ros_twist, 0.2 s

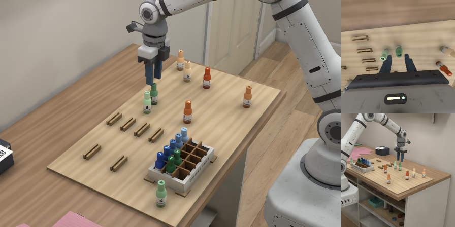R 637 16 107, -1 1 -100, 4 -100 -1, 36. Camera -103 1093 894, 43 -69 -58, -84 -55 3

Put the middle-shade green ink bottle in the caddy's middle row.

twist: {linear: {x: 0.000, y: -0.008, z: -0.042}, angular: {x: 0.00, y: 0.00, z: 0.00}}
gripper: {position: 0.036}
